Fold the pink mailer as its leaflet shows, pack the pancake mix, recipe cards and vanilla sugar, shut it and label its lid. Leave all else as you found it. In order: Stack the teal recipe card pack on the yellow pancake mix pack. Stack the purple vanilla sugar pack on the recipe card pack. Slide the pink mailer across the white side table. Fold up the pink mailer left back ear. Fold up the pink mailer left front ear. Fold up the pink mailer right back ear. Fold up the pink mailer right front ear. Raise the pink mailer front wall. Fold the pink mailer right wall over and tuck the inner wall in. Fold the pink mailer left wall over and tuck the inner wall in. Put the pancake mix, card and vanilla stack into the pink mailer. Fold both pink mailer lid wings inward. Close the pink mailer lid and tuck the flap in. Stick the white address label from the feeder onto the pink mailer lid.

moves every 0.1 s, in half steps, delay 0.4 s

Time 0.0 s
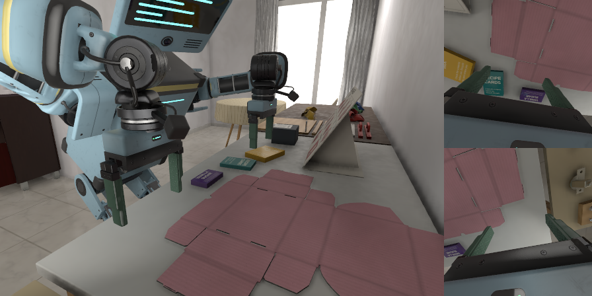C518 R471552341500600499447500415110e396479348 L532552432500600499447500415110e548508507

hold
R500494500 L500494500e500510496
R500480500e498482502 L500478500e500520494
R500462500e498466504 L500462500e497518490
R500450500e496456506 L500450500500500498500e493508488
R500446500500500498500e496454506 L500448500e491500486
R500452500e498456504 L500454500e491496488
R500458500500500500500e502456504 L500458500e489494491
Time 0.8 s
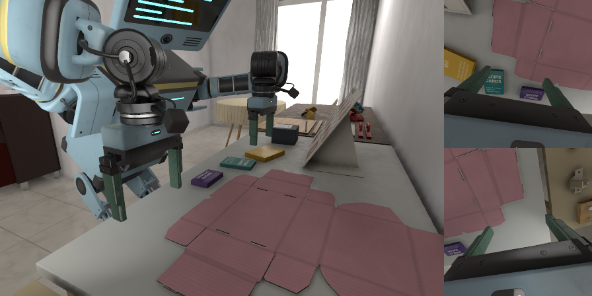C518 R471548341501600499447500415110e396478348 L532548432500600499447499415110e549510506

R500468500e506458502 L500468498e487496491
R500482500500500502500e506470500 L500484500500500502500e487510491
R500498500 Le491520490
L500504500
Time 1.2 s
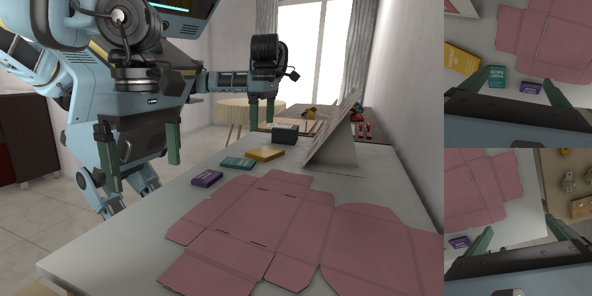C518 R471537341501600499447500415110e396468350 L532538432501600499447500415110e547510503

hold
hold
hold
L509508483483500489497e507490518
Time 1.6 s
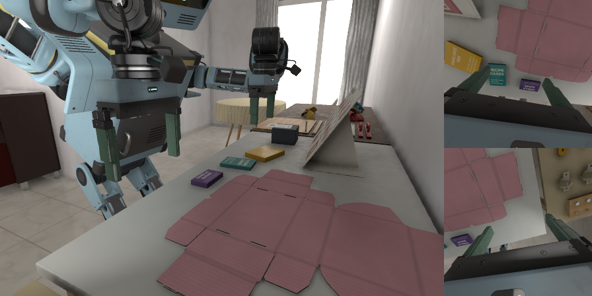C518 R471535341500600499447500415110e397462350 L532535432500600499447499415110e545511502

L518518465465498478495e514482539
L526524455450500467500e515500551
L528524452444506459494e511526553
L522526463445520453500e509538562
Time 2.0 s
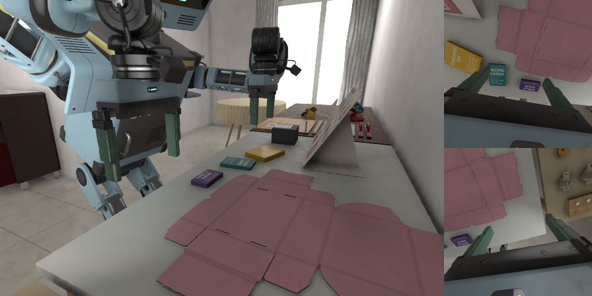C518 R471534341500600499447500415110e397462350 L532535431501600498447499415110e545512501

L509524481453534450493
L481532513474552465500
L454540544497562484500
L440548571519548511500
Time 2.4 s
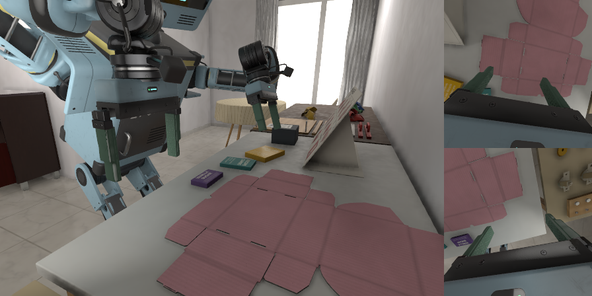C518 R471534341500600499447500415110e397462350 L537540422526589463442483420099e547513511

L435552590536522534500e500492546
L441546601548488543500
L450538605556462543497
L463528592552448533500
